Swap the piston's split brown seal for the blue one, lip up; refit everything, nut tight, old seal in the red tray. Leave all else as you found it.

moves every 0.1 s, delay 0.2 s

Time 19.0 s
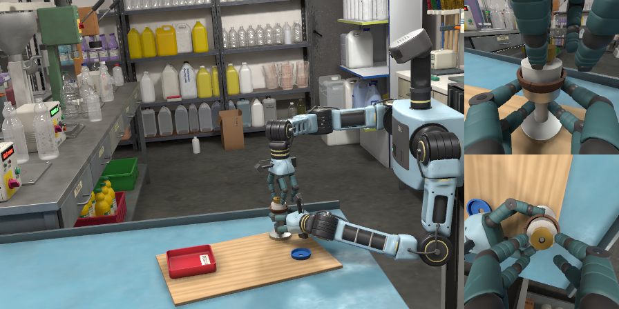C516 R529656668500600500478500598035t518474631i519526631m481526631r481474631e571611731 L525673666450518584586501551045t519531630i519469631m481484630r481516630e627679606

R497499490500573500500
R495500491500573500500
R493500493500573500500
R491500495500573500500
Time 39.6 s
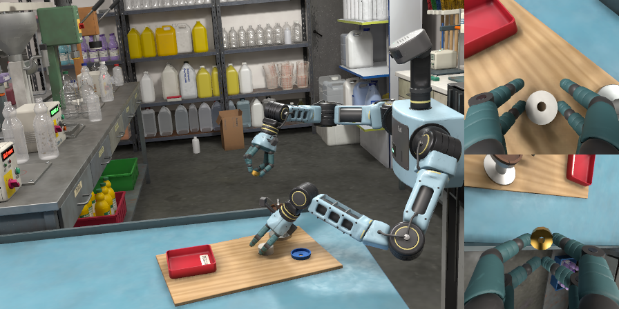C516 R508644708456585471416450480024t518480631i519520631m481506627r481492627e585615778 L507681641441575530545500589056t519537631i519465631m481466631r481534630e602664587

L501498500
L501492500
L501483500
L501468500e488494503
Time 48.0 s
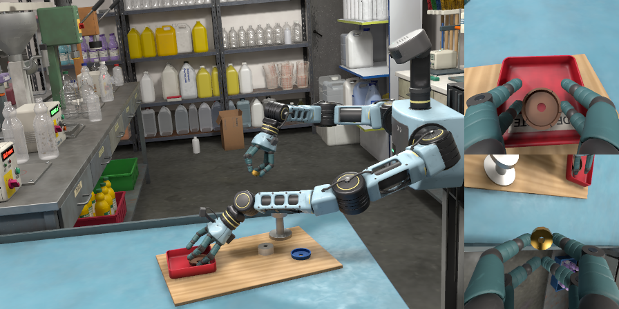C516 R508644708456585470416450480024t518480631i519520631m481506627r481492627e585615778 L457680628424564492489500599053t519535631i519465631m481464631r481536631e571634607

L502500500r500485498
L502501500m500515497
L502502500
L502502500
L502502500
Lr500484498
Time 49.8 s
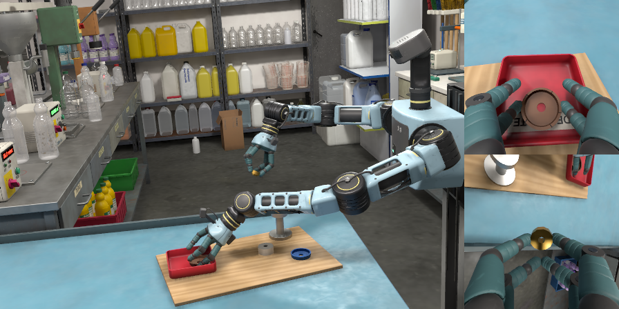C516 R508644708456585470416450480024t518480631i519520631m481506627r481492627e585615778 L457681628424564492489500599064t519541631i519460631m481464631r481536631e571634608

Lm500501500r500499500
L501499500m500499500r500501500
L501492500m500498500r500502500
L502483500m500497500r500503500
L503472500m500496500r500505500
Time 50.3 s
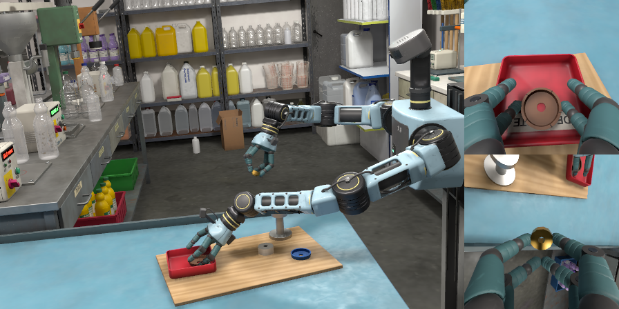C516 R508644708456585470416450480024t518480631i519520631m481506627r481492627e585615778 L457680628424564492489500599071t519543631i519457631m481462631r481537631e571634608

L505466499500501499500t500503500i500497500m500492500r500508500
L520467499500504498500
L539474499500507497500
L557484498499510497500
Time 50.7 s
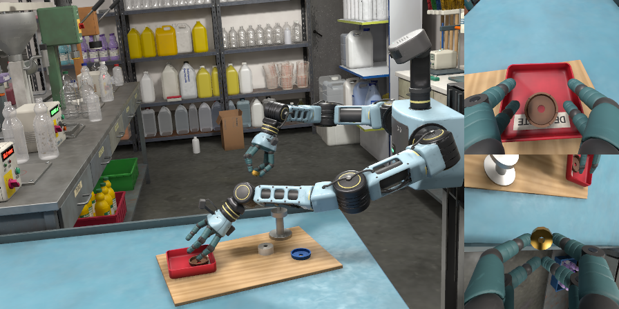C516 R508644708456585470416450480024t518480631i519520631m481506627r481492627e585615778 L458671628424565493491500600075t519545631i519455631m481456631r481544631e571632602

L566492498499512496500
L570497498499513496500
L570499499500514495500
L570500500500514495500
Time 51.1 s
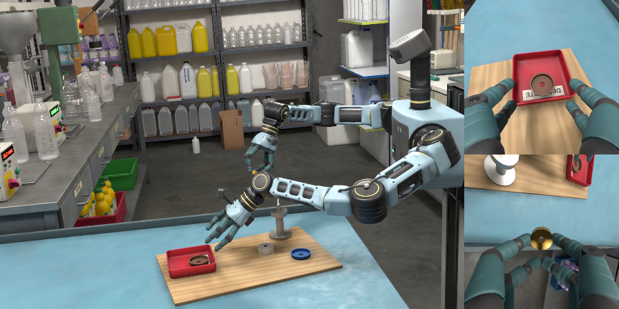C516 R508644708456585470416450480024t518480631i519520631m481506627r481492627e585615778 L478667628426567501503501600076t519546631i519454631m481454631r481546631e581633582

L570500500500514495500
L570501499499513495500
L569500499499513495500
L569501499499513495500
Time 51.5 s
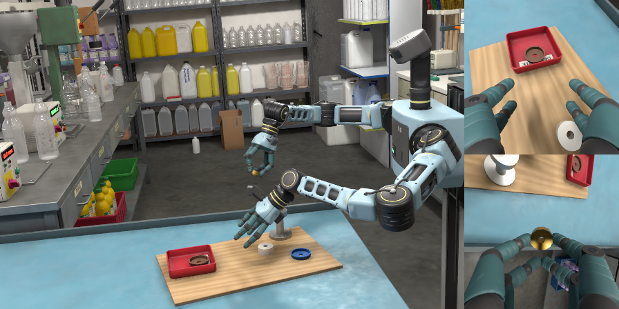C516 R508644708456585470416450480024t518480631i519520631m481506627r481492627e585615778 L500667628430570512518501598076t519546631i519454631m481454631r481546631e593632568

L569502500499514495500
L565509500500513495500
L558516500500511495500
L541523500500508496500
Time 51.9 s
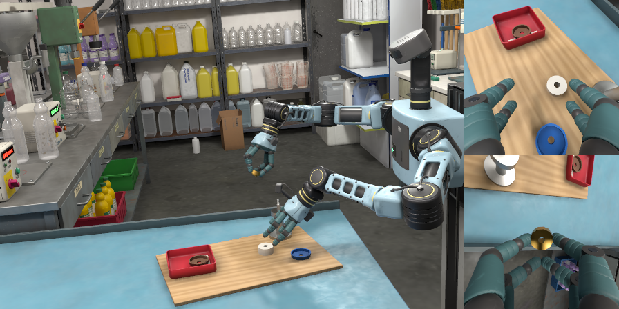C516 R508644708456585470416450480024t518480631i519520631m481506627r481492627e585615778 L523667629435573521532501595076t519546631i519454631m481454631r481546631e606627558

L524524500
L511519501
hold
hold
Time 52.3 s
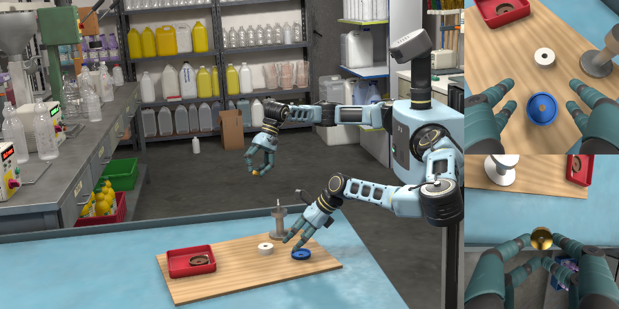C516 R508644708456585470416450480024t518480631i519520631m481506627r481492627e585615778 L533675629439575525539500592076t519546631i519454631m481454631r481546631e613625555

hold
hold
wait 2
L500499500
L499499501
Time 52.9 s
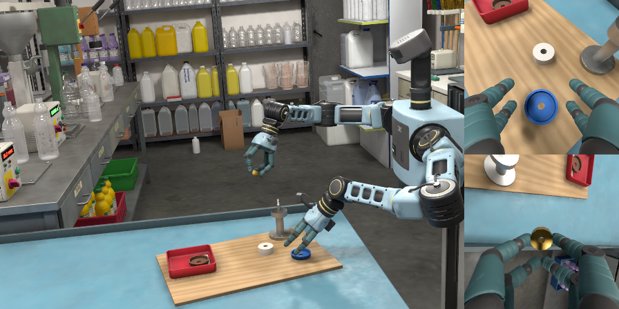C516 R508644708456585470416450480024t518480631i519520631m481506627r481492627e585615778 L533676629440576526539500592076t519546631i519454631m481454631r481546631e613625555

hold
hold
hold
L501500500
hold
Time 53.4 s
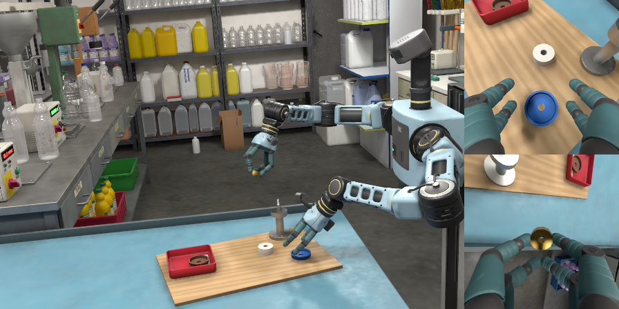C516 R508644708456585470416450480024t518480631i519520631m481506627r481492627e585615778 L533676629440575526539500592076t519546631i519454631m481454631r481546631e613625555

hold
L501504500t500498500i500502500m500503500r500498500
L502508500t500494500i500508500m500508500r500492500
L502511500t500498500i500502500m500503500r500498500
L502513500t500495500i500508500m500507500r500493500
L501513500t500495500i500505500
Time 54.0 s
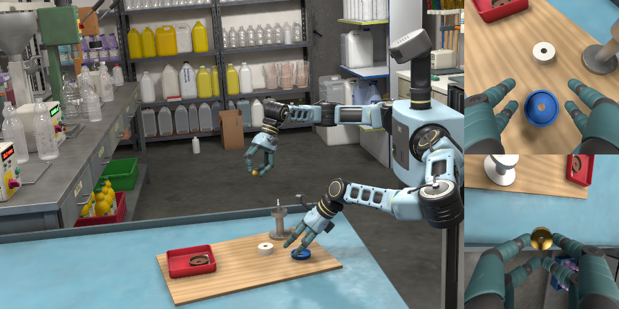C516 R508644708456585470416450480024t518480631i519520631m481506627r481492627e585615778 L533678629440575526539500592068t519543631i519458631m481458631r481542631e613626555

L501511500m500505500
L501507500t500495500i500504500m500504500r500496500
Lt500498500i500504500m500504500r500496500
Lt500494499i500510499m500509499r500491499
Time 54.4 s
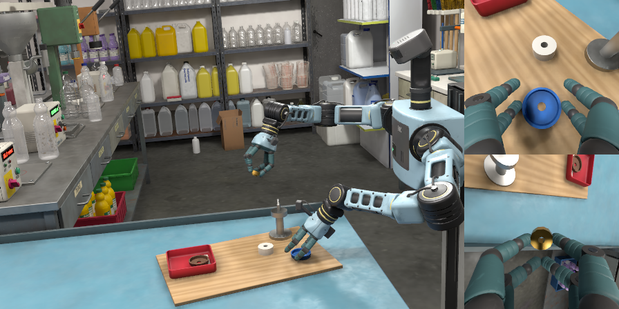C516 R508644708456585470416450480024t518480631i519520631m481506627r481492627e585615778 L533682629440575526539500592059t519538631i519463631m481463631r481537631e613627555

Lm500509499r500491499
Lt500494500i500508499m500511499r500489499
Lt500502501i500496500m500501500r500499500
hold
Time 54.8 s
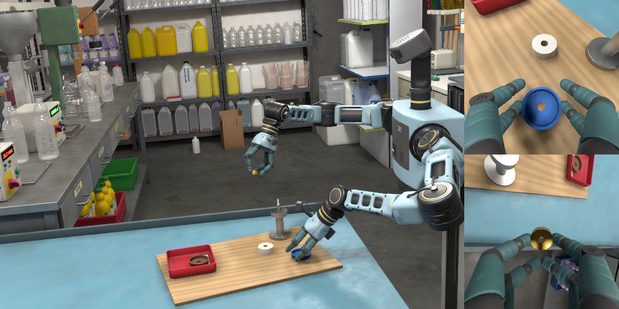C516 R508644708456585470416450480024t518480631i519520631m481506627r481492627e585615778 L533682629440575526539500592044t519532630i519472631m481465631r481536631e613627555

Lr500498500
L501495501t500501500
L501486501m500502500
L501472501
